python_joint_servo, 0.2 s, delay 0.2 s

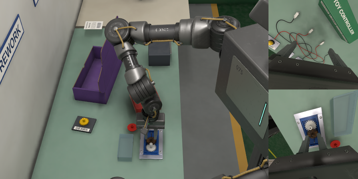R joints 84 37 -119 129 -67 -24 111, 351 -253 50, 0 0 -100, 92 -40 0, 27. L joints 53 -11 -15 57 16 -111 14, 669 98 142, 0 0 -100, 19 -98 0, 110. Torso joints 770. Camera 689 609 1240, -22 -68 -70, -94 35 -4
right.servo_j([1.459, 0.653, -2.073, 2.251, -1.162, -0.421, 1.941])
right.gripper.move(0.027)
left.servo_j([0.917, -0.198, -0.269, 0.986, 0.278, -1.931, 0.247])
left.gripper.move(0.110)
torso.move(0.770)

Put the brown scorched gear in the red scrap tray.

right.servo_j([1.421, 0.642, -2.075, 2.218, -1.144, -0.445, 1.919])
left.servo_j([0.916, -0.198, -0.269, 0.988, 0.278, -1.931, 0.247])
